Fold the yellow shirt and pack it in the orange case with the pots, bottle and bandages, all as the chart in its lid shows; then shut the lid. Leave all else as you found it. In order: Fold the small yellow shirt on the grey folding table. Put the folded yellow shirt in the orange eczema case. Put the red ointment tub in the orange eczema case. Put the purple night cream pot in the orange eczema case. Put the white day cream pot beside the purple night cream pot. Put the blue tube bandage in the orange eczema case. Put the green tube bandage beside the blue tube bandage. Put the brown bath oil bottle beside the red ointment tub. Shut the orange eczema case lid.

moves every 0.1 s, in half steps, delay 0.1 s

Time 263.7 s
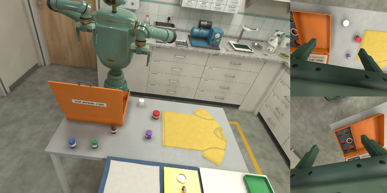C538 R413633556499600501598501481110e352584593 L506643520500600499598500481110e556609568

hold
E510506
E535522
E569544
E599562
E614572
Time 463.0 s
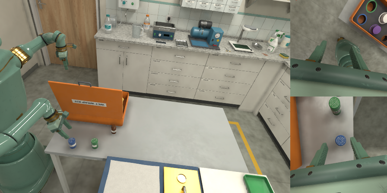C538 R418708417542591505512500401059e370661346 L375678547509600503528500404061e321650591

R504528498
R506538496
R506542498
R506544498
R504542500500500498500
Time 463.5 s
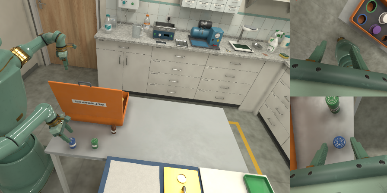C538 R419716416541591505513500401059e369666346 L375678547509600503528500404061e321650591

R504540500e498512504
R502532500e502500504
R502520502e502496502
R500510500
hold
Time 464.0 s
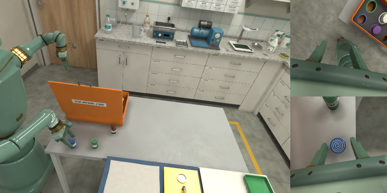C538 R420726416542591505513500401059e368668347 L375678547509600503528500404061e321650591

hold
R500498500
R500498500500500500485
hold
hold
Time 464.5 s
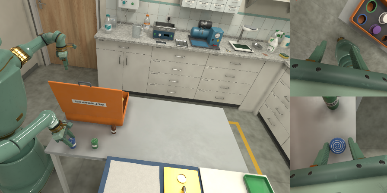C538 R420726416542591505513500401044e368668347 L375678547509600503528500404061e321650591

hold
R500500500500500500491
hold
R498500500500500500490
R498500500500500500490
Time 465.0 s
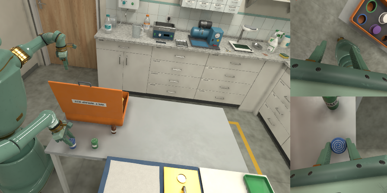C538 R420726416542591505513500401038e368668347 L375678547509600503528500404061e321650591

R500500500500500500490
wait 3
R498486500
R498468500
R494448500
R488436503
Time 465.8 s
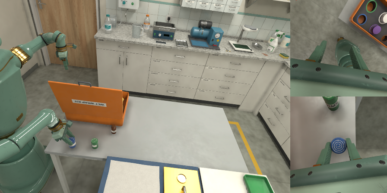C538 R420723416542590505512500401037e369667347 L375678547509600503528500404061e321650591

R478432507
R467434512
R453440519
R443448524
R439460524
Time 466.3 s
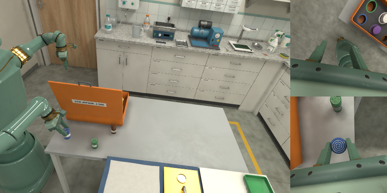C538 R413706419542590505512500401037e370657346 L375678547509600503528500404061e321650591

R437470522500498502500
R435480522500492502500
R433486520500490500500
R443490518500490500500
R461496512500492502500
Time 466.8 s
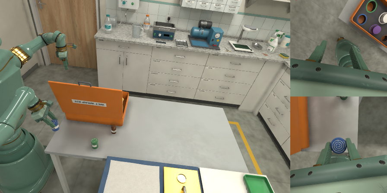C538 R396698425542590507517500401037e372652349 L375678547509600503528500404061e321650591

R480500507
R492500500500498500500
R498500500
hold
B499500500
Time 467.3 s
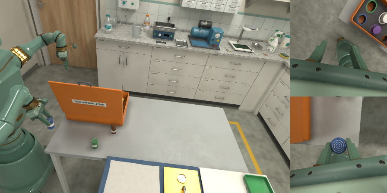C538 R390697426541591509521500402037e373651349 L375678547509600503528500404061e321650591

B490501500
B475502500
B462504500
B455505500
B456505500
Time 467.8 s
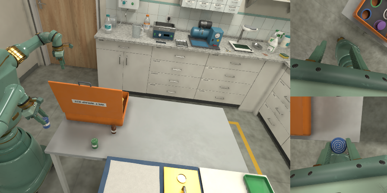C538 R384698427541591509521500402037e363651351 L369678548508600503528500404061e312650593

B466504500
B482502500
B494503500
B499510500
B500520500
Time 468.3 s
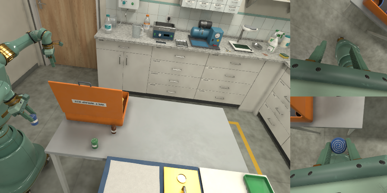C538 R366697431542591509521500402037e349651354 L351678551509600503528500404061e297650596

B500530500
B500537500
B501543500
B501548500
B500551500
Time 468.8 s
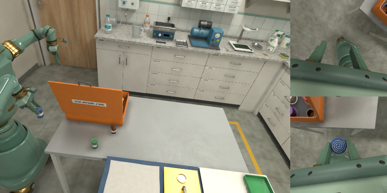C538 R367697445541591509521500402037e350651371 L352678566509600503528500404061e298650612

B500551500
B500549500
R500500496 B500546499
B500541499
B500535500
